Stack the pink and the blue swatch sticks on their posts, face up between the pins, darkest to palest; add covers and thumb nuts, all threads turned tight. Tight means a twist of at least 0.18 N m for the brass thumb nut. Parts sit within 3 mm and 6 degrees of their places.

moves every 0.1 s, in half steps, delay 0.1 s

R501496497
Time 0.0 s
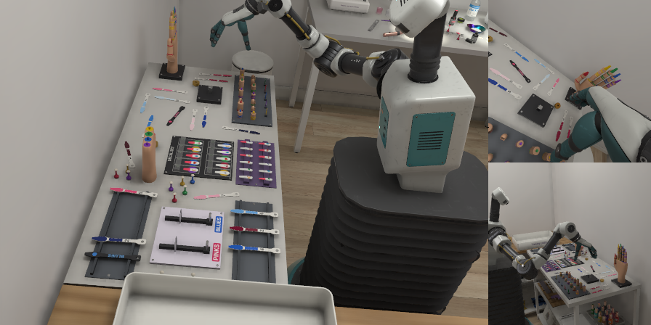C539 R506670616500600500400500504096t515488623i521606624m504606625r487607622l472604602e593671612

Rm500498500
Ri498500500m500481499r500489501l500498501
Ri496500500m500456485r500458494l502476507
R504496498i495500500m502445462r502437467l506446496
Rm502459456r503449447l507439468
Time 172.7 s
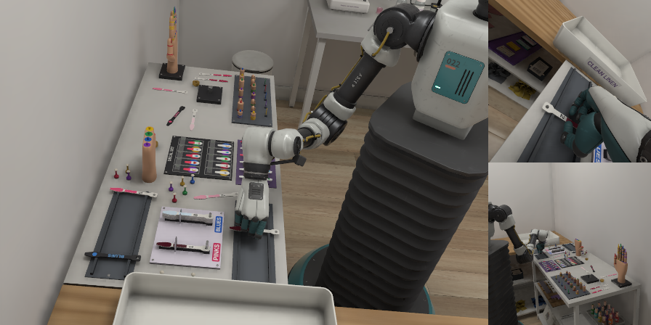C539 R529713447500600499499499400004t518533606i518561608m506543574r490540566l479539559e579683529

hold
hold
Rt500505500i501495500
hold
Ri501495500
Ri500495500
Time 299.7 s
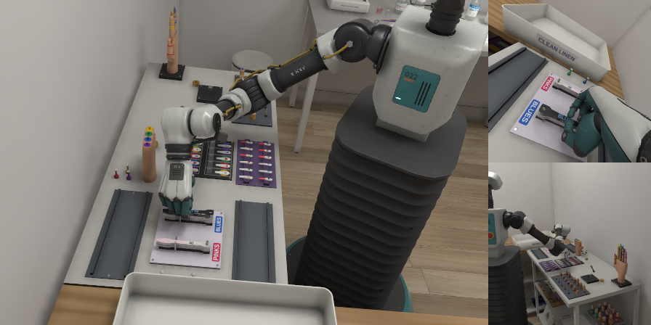C539 R488706451516599499492500400000t517535606i519555608m507544567r490541560l479541554e523672541

R503502501
hold
hold
hold
R502488499
R502482499
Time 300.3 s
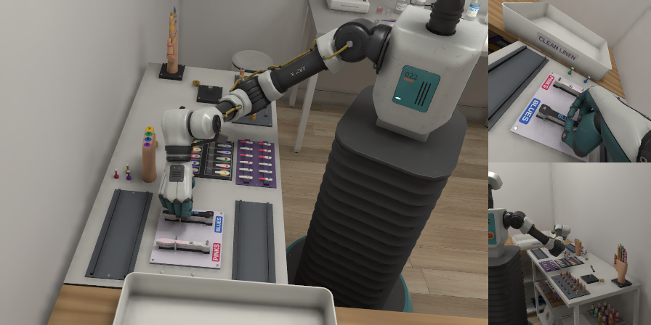C539 R488707451516599499492500400000t517535606i519555608m507544567r490541560l479541554e524673541

R503478501
R503482501
hold
hold
hold
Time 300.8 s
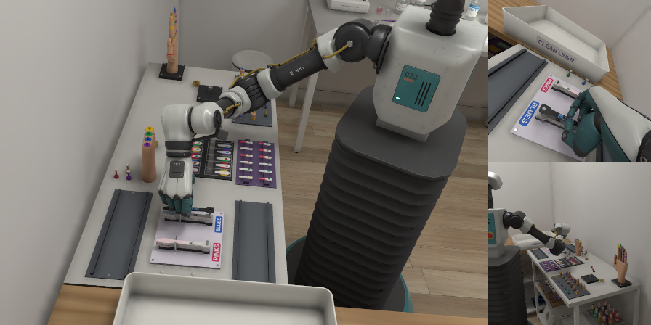C539 R488704451516599499492500400000t517535606i519555608m507544567r490541560l479541554e523671542

R503502501501502502500
R503506501502502504500
R503508501
R503506501
R503506501
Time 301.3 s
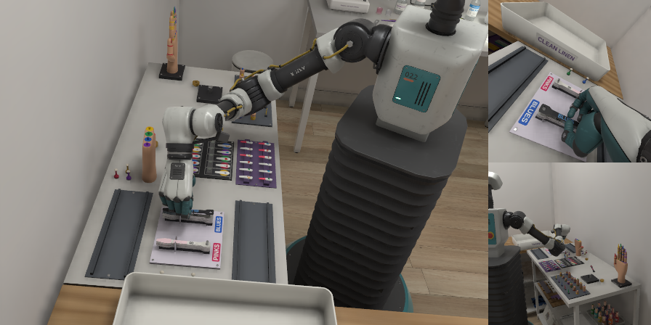C539 R487706451515599499491501400000t517535606i519555608m507544567r490541560l479541554e523672541

R503506501
hold
hold
R502496499
hold
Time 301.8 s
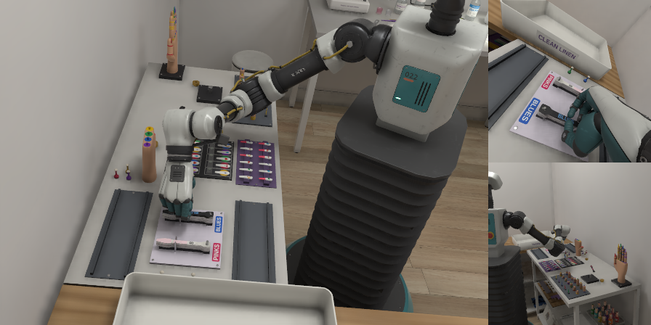C539 R487707451515599499491501400000t517535606i519555608m507544567r490541560l479541554e524673541

hold
hold
R503488501
R503482501
R503478501
R503482501
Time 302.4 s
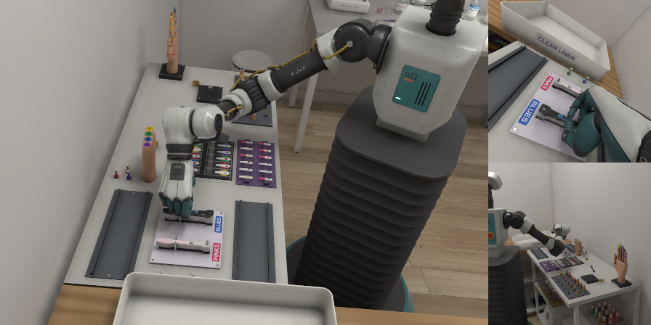C539 R487705451515599499491500400000t517535606i519555608m507544567r490541560l479541554e524673541

hold
hold
hold
R503502501
R504506500497500499500
R504508500
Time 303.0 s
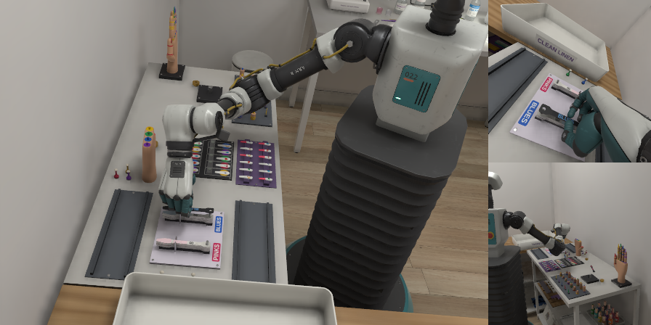C539 R487704451515599499491501400000t517535606i519555608m507544567r490541560l479541554e523672542

R503504501
R503504501
R503506501
hold
hold
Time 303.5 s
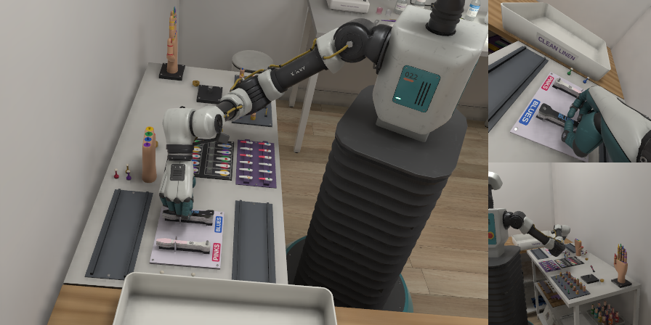C539 R488707451515599498491499400000t517535606i519555608m507544567r490541560l479541554e524673542

R500492500502498505500
R500488500502498510500
R500490500500498511500
R503498501
R503502501
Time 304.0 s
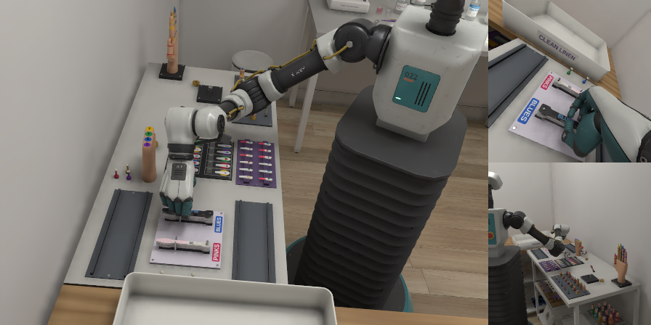C539 R487706451511599499492500400000t517535606i519555608m507544567r490541560l479541554e524673542

R503506501
hold
hold
hold
R503498501
